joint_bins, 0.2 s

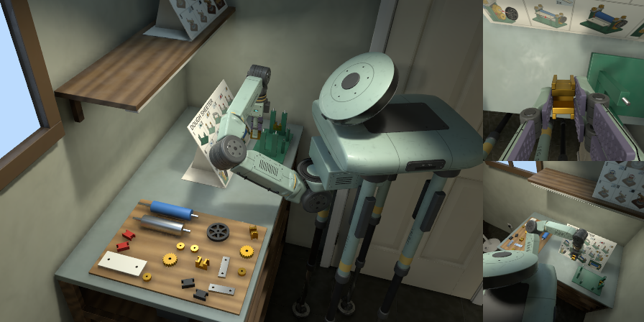R joints -5 120 57 111 49 106 -102, 383 -309 189, 0 1 -100, -31 -95 -1, 23. Torso joints 585. Base. Camera 653 1026 1082, -13 -78 -61, -99 14 3

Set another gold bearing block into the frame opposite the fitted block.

160 127 133 119 134 129 120 25 129 128 128 128
